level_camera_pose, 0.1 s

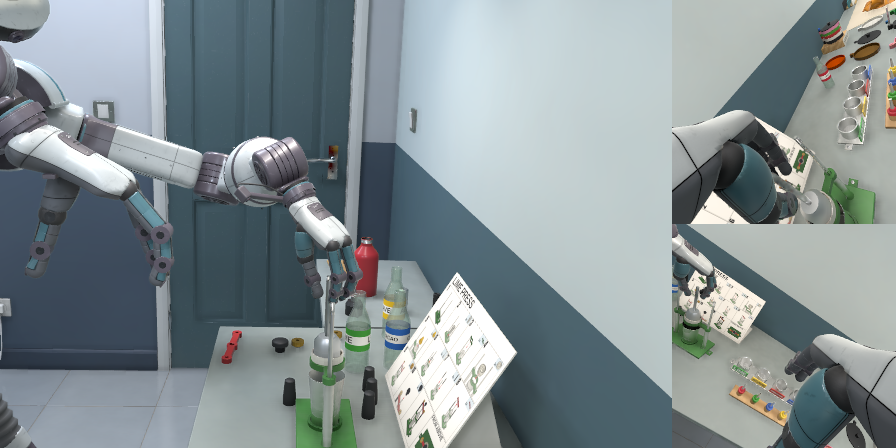R -270 257 761, 0 100 0, 100 0 6, 119, tips 21 -14 152, 30 130 154, 6 130 155. L 1 421 1153, 11 99 -1, -75 8 66, 24, tips 21 -36 153, 30 -80 154, 6 -80 154. Base. Camera 702, 1 25 97, 100 -4 0
R432564440500600500600500506119t500500500i500500500m500500500 L500605538511599499425508566024t500500500i500500500m500500500 B500500500

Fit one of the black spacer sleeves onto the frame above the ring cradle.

L500596538511599500425508566024i500501500m500501500
